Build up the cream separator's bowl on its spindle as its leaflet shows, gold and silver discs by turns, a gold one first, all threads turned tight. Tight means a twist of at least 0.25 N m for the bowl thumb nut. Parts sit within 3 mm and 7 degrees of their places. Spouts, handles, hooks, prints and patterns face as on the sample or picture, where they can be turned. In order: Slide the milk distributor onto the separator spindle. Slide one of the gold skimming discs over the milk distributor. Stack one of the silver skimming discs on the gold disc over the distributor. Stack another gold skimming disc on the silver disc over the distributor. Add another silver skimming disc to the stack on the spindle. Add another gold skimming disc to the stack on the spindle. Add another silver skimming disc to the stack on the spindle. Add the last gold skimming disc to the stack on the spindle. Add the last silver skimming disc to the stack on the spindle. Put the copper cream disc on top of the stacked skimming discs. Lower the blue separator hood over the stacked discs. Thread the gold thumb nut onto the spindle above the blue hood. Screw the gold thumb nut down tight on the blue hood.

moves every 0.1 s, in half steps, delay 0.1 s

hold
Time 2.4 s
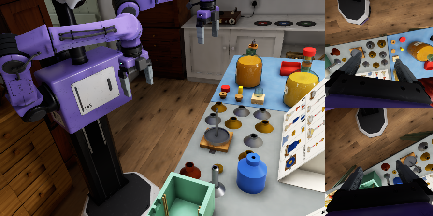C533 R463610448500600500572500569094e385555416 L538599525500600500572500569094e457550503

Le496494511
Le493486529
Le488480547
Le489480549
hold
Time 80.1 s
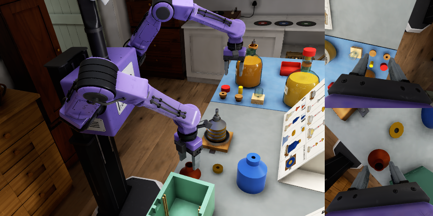C533 R502679418500600500564500424057e449567386 L569647527500600500408500540056e492560523

R500526500
R500514500
R500506500
hold
R500500500500500500460
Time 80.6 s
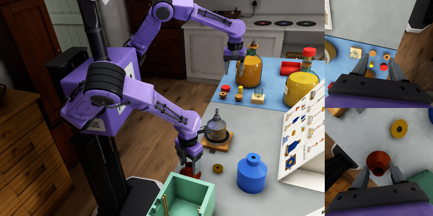C533 R502685418500600500564500423057e452570386 L569647527500600500408500540056e492559523

R500500500500500500460
R500500500500500500460
R500500500500500500490
R500496502500500500490
R507476507500500500490e492486509
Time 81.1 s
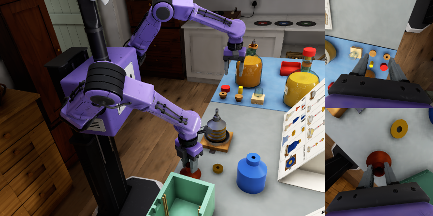C533 R502685418500600500564500423032e452570386 L569647527500600500408500540056e492560523

R515450517
R531422534
R542406550500502500500
R551398560
R553396566
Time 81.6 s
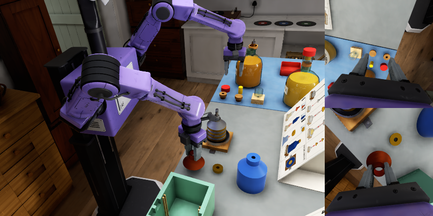C533 R508670425500600500564500423032e450565390 L569647527500600500408500540056e492560523

R553394568
R551394570e508476550
R550396572
R552398574
R556404577
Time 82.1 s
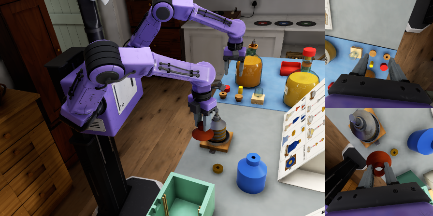C533 R519647440500600500564500423032e453561401 L569647527500600500408500540056e492560523

R562412578
R562436578
R560462575
R549494565
R538514551e534522549
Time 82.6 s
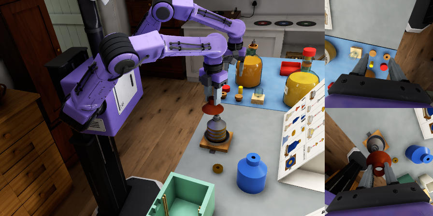C533 R532635456499600500564500423032e461563415 L569647527500600500408500540056e492560523

R524520535
R513518519
R507510509
hold
hold
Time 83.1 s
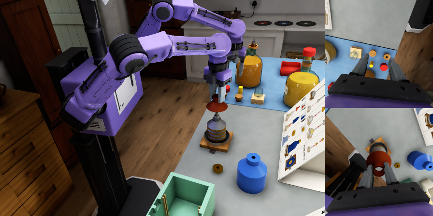C533 R535638461500600500564500423032e464566419 L569647527500600500408500540056e492559523

hold
R500508502
R500518502
R500540502
R500560502
R500576500
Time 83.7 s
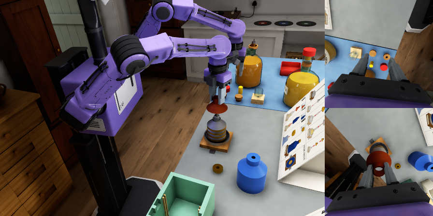C533 R536641461500600500564500423032e465567419 L569647527500600500408500540056e492559523

R500580500
R500570500
R500554500
R500536500
R498524500e503504505
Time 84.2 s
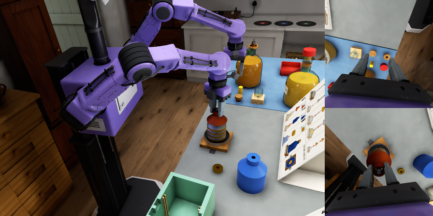C533 R536656461500600500564500423032e470572418 L569647527500600500408500540056e492559523

hold
hold
hold
hold
hold
R500498500500500500525
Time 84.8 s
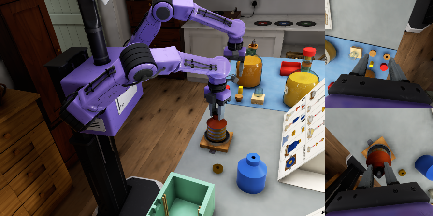C533 R535659461500600500564500423032e470573419 L569647527500600500408500540056e492559523

R500490500
R499468496
R495442491500502500500
R492422476500504500500
R490416462500506500500
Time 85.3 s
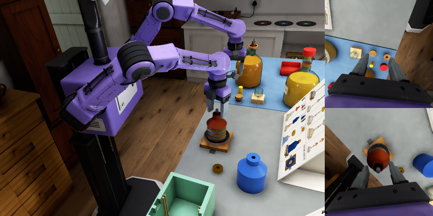C533 R535653460500600500563500423057e469571418 L569648527500600500408500540056e492559523

R495432436500508500500
R503456415500508500513
R513486393500510500500e480494452
R523506380500510500500e490506454
R540514375500510500500
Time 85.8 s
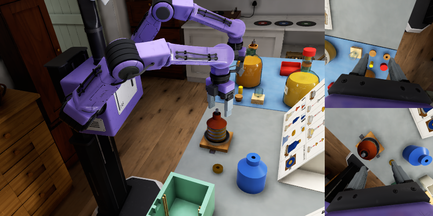C533 R535643444500600500559500419070e462566410 L569647527500600500408500540056e492559523

R554514375500510500500
R564516379500512500500
R567522382498512500500
R563534385498510500500
R553544392498510500500
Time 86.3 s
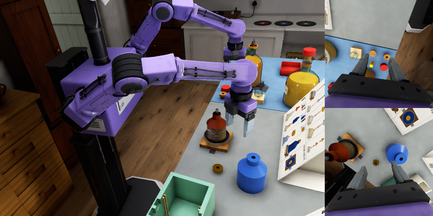C533 R547646418500600500552500414070e466573403 L569647527500600500408500540056e492560523

R538546409
R524542431
R512530457
R506520475
R502510490
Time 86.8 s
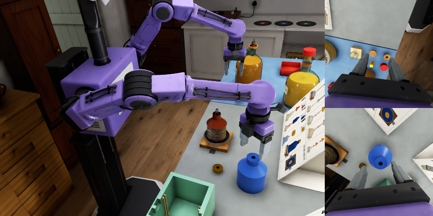C533 R554655402500600500549500413070e471584399 L569647527500600500408500540056e492560523

R501506496
hold
hold
hold
R502514500
R502528500
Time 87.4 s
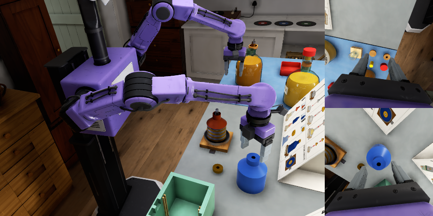C533 R554656401500600500549500413070e471585399 L569647527500600500408500540056e492560523

R502540500502500500500
R502540500
R500534500
R500524500
R500514500
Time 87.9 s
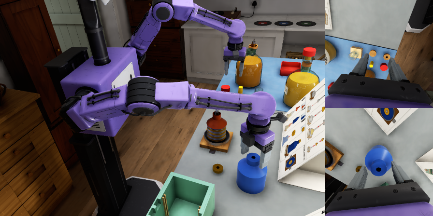C533 R554664401500600501549501413070e473588398 L569647527500600500408500540056e492560523

hold
hold
R500500500500500500460
R500500500500500500460
R500500500500500500460
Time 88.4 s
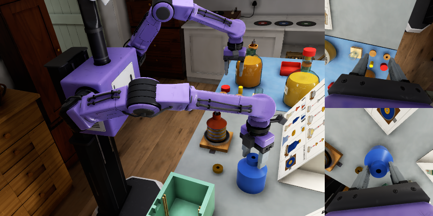C533 R554665401500600501549501413043e473589398 L569647527500600500408500540056e492560523

R500500500500500500490
R500494500500500500490
R497472506500500500490e496480510
R496442513
R490412537
R481392560500498500500
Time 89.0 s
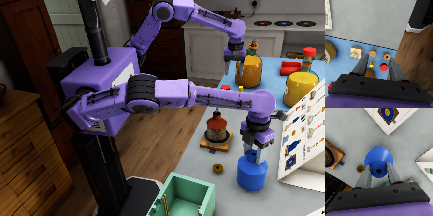C533 R554659402500600501549501413044e472586399 L569648527500600500408500540056e492560523

R475390583500496500500
R471396594
R466404602500496500500
R464404603
R460402599500496500500
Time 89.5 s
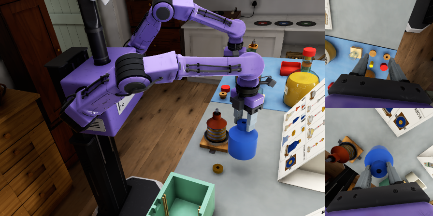C533 R548636423500600500551500414044e466571406 L569648527500600500408500540056e492560523

R459398596e469450547
R459402596500496500500e471454552
R460412601e474460554
R462434611500496500500e482470556
R465460618
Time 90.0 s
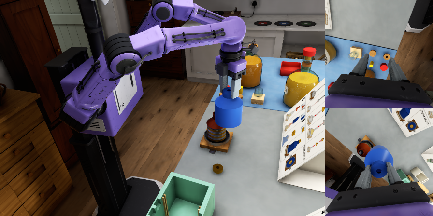C533 R540617444500600500553500415044e460562417 L569647527500600500408500540056e492560523

R471488607
R479508584500498500500
R488514555
R495514530
R498510512
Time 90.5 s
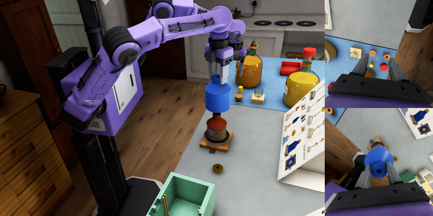C533 R536617460500600500554500416044e460561423 L569648528500600500408500540056e492560523

R499508504
hold
hold
hold
R498506500
R498518500502500500500
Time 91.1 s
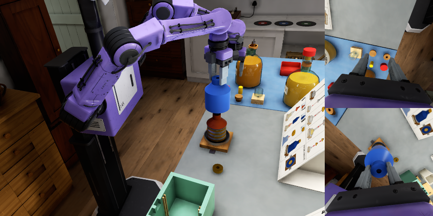C533 R536618461500600500554500416044e460562424 L569647527500600500408500540056e492559523

R498548502
R498576500
R498604500e518518489 L500500500
R498618500
R498624500
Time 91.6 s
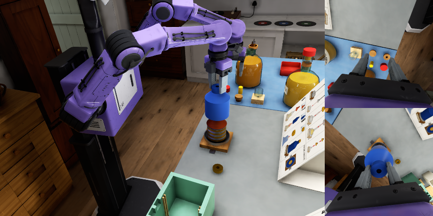C533 R536630461500600501554501416044e462564421 L569647527500600500408500540056e492559523

R498618500
R498596500
R498572500
R498548502
R498532502
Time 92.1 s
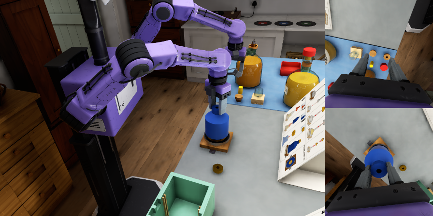C533 R536653461500600501554501416044e468570419 L569648527500600500408500540056e492560523

hold
hold
hold
R500498500500500500525
R498492500
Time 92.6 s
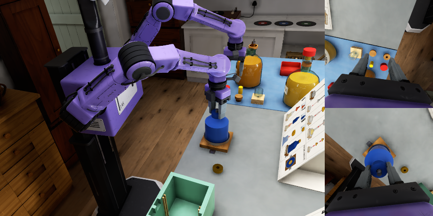C533 R536657461500600501554501416044e469572419 L569647527500600500408500540056e492560523

R496470497500498500500e489486502
R493448491500494500500e480476499
R491434480500488500500
R487438467500482500500
R486460451500478500500
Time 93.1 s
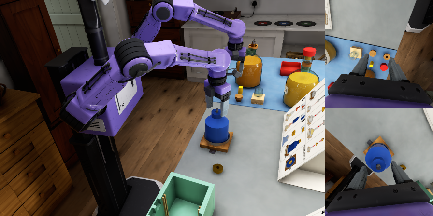C533 R535649460500600501558500418069e465567418 L569648528500600500408500540056e492560523

R487488435500474502496
R486524418500470502500
R486552406500464502500
R485572402500462500500e491516434
R483584402500460500500
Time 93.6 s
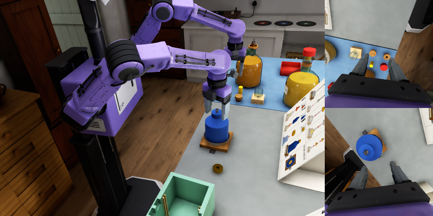C533 R532649446500600501572501430065e462567408 L569647528500600500408500540056e492560523

R484592408498460500500
R487598414498460500500
R491602423498460500500
R496600432500462500500
R494588450500474500500e515540474
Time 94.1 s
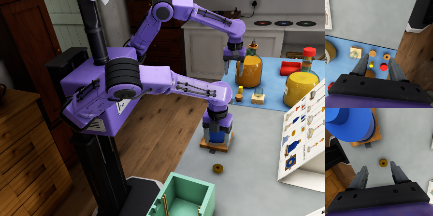C533 R529671425500600500590500457065e463576393 L569647527500600500408500540056e492560523

R496568467500486500500
R497544483
R497526493
R498512498
R498506498
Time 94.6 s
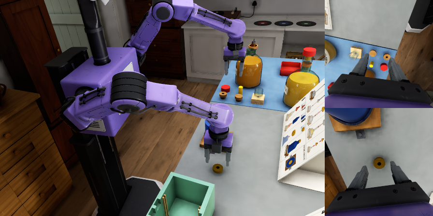C533 R528682420499600500594501466065e465580391 L569647527500600500408500540056e492560523

hold
hold
hold
R500512500
R502526498498500498500
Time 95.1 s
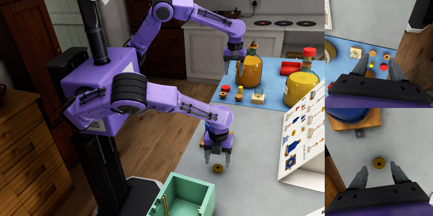C533 R528683419500600500594501465065e465580391 L569647527500600500408500540056e492560523

R502536498
R502538498
R500530500
R500524500
hold
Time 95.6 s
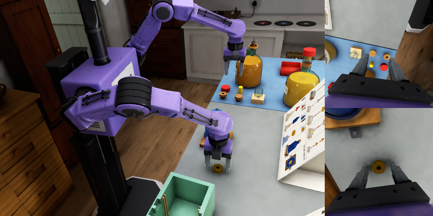C533 R528690419500600500594500465065e467584392 L569648527500600500408500540056e492560523

hold
hold
R500500500500500500460
R500500500500500500460
R500500500500500500460
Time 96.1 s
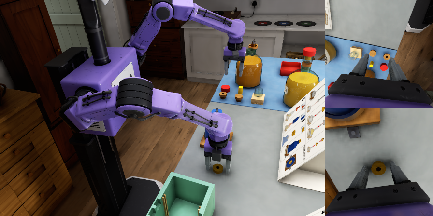C533 R529691419500600500594499465047e468585392 L569647527500600500408500540056e492560523

R500500500500500500462
R500496502
R499474504500496500500
R500446510500492500500
R505416529500480500500e482458511
R508398548500468500500e484454522
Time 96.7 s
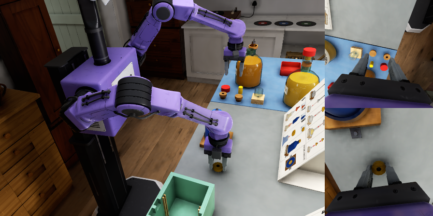C533 R529688420501600500594499467038e467583391 L569648527500600500408500540056e492560523

R513392567500458502500e488456532
R517392576500454502500e493464537
R519392578500454502500e497468540
R519390574500454500500e497470540
R519392574500454500500e498472544
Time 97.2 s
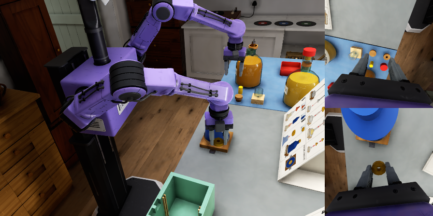C533 R531666433500600499600500495038e464574398 L569648527500600500408500540056e492560523

R516398580500454500500e504478549
R514414594502456500500e510484559
R510436603502458500500
R506464594500470500500
R503486574500482500500
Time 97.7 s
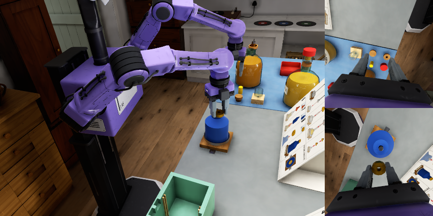C533 R535645453500600500595500530038e466570411 L569647527500600500408500540056e492560523

R502502547
R501508527
R500510512
R499508504
hold
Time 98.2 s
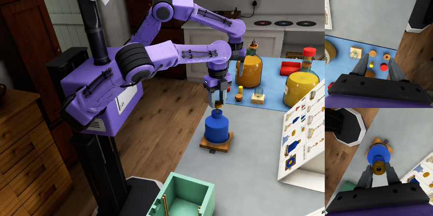C533 R536645461500600500594500535038e468571415 L569647527500600500408500540056e492560523

hold
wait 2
R500502498
R498504498
R498508498
R498510498
